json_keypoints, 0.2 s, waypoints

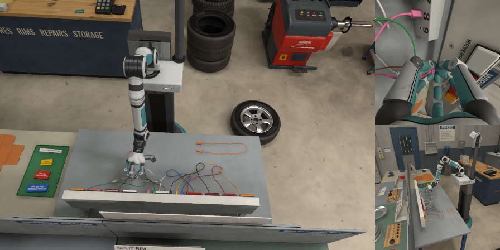R 676 -32 1024, 77 -16 -61, 37 -67 64, 5, tips 0 -16 145, 7 -6 141, 5 4 139, -5 8 141, -15 3 143. Base. Camera 1194 247 2393, -55 1 -84, -4 100 4
{"arm": {"points": [583.1, -12.9, 1097.4, 671.2, -23.9, 1015.7, 680.3, -40.5, 1031.5], "thumb": [0.0, -15.8, 144.6], "index": [6.7, -6.2, 140.6], "middle": [4.7, 3.9, 139.3], "ring": [-5.0, 7.6, 140.8], "little": [-15.0, 2.5, 143.3]}, "base": [0.0, 0.0, 0.000]}

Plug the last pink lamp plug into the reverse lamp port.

{"arm": {"points": [624.9, -11.9, 1093.8, 712.8, -17.6, 1011.0, 724.0, -36.3, 1029.0], "thumb": [0.0, 7.3, 128.6], "index": [-14.3, 5.1, 121.7], "middle": [-8.3, -11.8, 122.5], "ring": [8.9, -12.1, 121.8], "little": [18.0, -3.8, 120.3]}, "base": [0.1, 0.0, 0.000]}
